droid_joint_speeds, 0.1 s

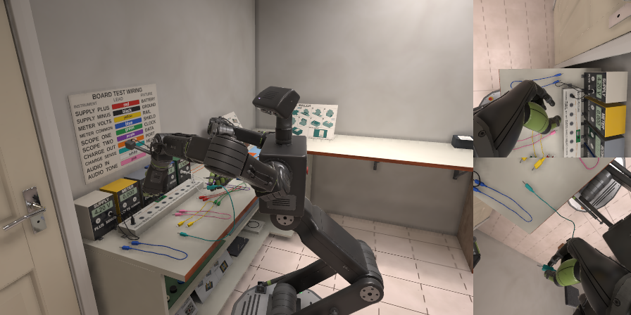R joints 104 4 -77 116 93 -55 -144, 247 226 247, 4 98 -18, -18 -17 -97, 1, tips 15 35 125, 16 57 126, 7 44 64, -11 43 57, -22 42 51. L joints -22 126 34 114 113 -58 155, 480 244 234, 52 -67 -53, 1 -62 78, 12, tips 15 -28 124, 15 -66 125, 6 -43 74, -10 -40 66, -22 -39 60. Torso joints 290. Base. Camera -44 1125 665, 21 -92 -32, -98 -21 -2

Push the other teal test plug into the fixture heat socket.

[-0.24, 0.07, -0.17, 0.01, -0.06, 0.08, -0.23, 1.00, 0.000, 0.000, 0.000, 0.000, 0.000, 0.000, 0.000, 0.000, 0.000, 0.000, 0.000, 0.000, 0.000, 0.000, 0.000, 0.00, 0.00, 0.00, 0.00, 0.00, 0.00, 0.00, 0.88, 0.000, 0.000, 0.000, 0.000, 0.000, 0.000, 0.000, 0.000, 0.000, 0.000, 0.000, 0.000, 0.000, 0.000, 0.000, 0.000, 0.000, 0.000, 0.00]
